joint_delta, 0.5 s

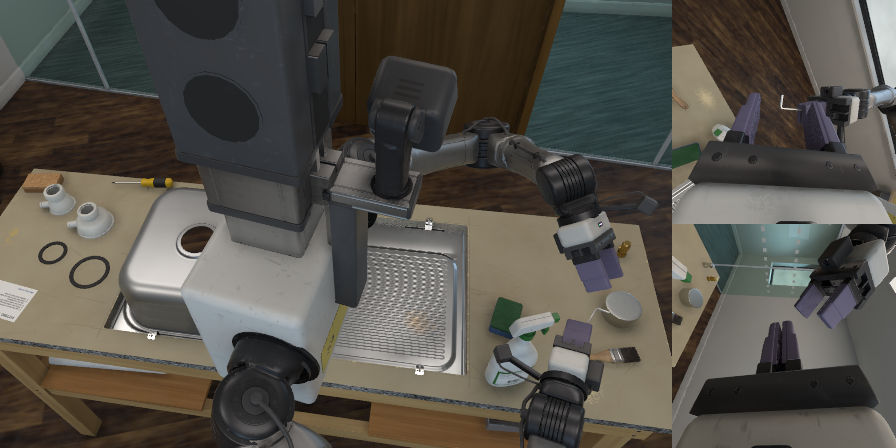R joints 75 31 -88 112 -117 1 -91, 472 88 449, 15 99 -3, -22 6 97, 2. L joints 55 52 -37 129 71 -68 -131, 492 169 500, 55 -60 -58, -42 -80 43, 55. Torso joints 617. Base. Camera 255 -446 1273, -22 60 -77, 95 31 -3

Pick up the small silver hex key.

R501499500499500499500498 L500501500499501500499500 B489573403
